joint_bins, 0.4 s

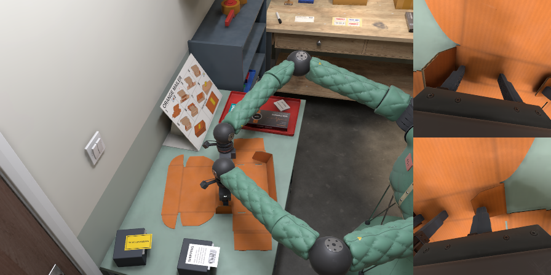R joints 107 31 -109 84 -69 75 -130, 891 -102 29, 0 14 -99, -1 -99 -14, 0. L joints 103 24 -105 82 -77 82 -125, 893 47 15, 0 0 -100, -1 -100 0, 75. Torso joints 450. Base. Camera 816 922 1320, 10 -69 -72, -99 -4 -10

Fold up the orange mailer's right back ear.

138 127 130 125 136 137 127 0 128 128 128 128 128 128 128 174 129 128 128 128
